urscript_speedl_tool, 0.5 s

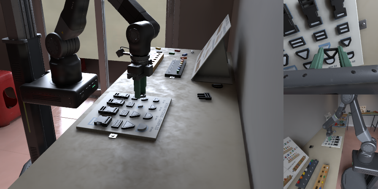R -7 399 901, 0 100 1, 46 -1 89, 33. Base. Camera 457, 0 41 91, 100 0 0

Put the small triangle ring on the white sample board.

speedl(in_tool([-0.003, -0.043, 0.037, 0.01, 0.00, -0.34]), a=5)
rq_move(204)
set_base([0.000, 0.000, 0.000])
